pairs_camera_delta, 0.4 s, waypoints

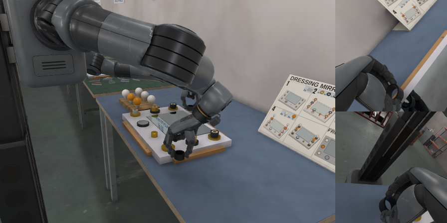R 37 134 832, -4 93 36, -98 -10 15, 27, tips 16 22 124, 25 66 125, 6 66 125, -13 41 57. L 116 -28 1274, 3 93 37, -99 8 -11, 27, tips 17 -22 123, 25 -66 125, 6 -65 124, -13 -41 57. Base. Camera 507, 1 -93 -36

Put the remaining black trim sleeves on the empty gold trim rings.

R: position x=-21 y=-52 z=+74 rotation rx=+0.2 ry=+0.0 rz=+0.1 grip=-15 thumb thumb_x=+2 thumb_y=+17 thumb_z=-4 index index_x=-1 index_y=-10 index_z=-3 middle middle_x=+0 middle_y=-7 middle_z=-2 ring ring_x=+0 ring_y=+0 ring_z=+0 | L: position x=-95 y=-14 z=-8 rotation rx=-0.4 ry=+0.8 rz=+1.0 grip=-15 thumb thumb_x=+1 thumb_y=-16 thumb_z=-4 index index_x=-1 index_y=+10 index_z=-3 middle middle_x=+0 middle_y=+8 middle_z=-3 ring ring_x=+0 ring_y=+0 ring_z=+0 | base forward=+0 left=+0 turn_left=+0.0
